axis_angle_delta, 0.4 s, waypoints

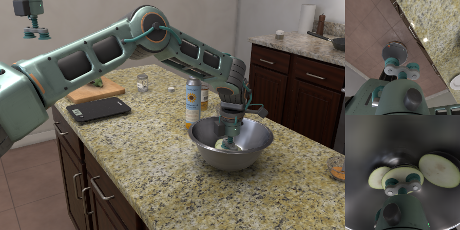R 611 -545 40, 0 0 -100, -80 -59 0, 0. L 455 -52 363, 0 0 -100, 0 -100 0, 40. Camera -265 -697 540, 86 32 -40, 35 -94 0

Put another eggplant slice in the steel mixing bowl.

right position: -0.1 0.0 0.3; gripper: 4.0
left position: 0.0 -0.1 0.0
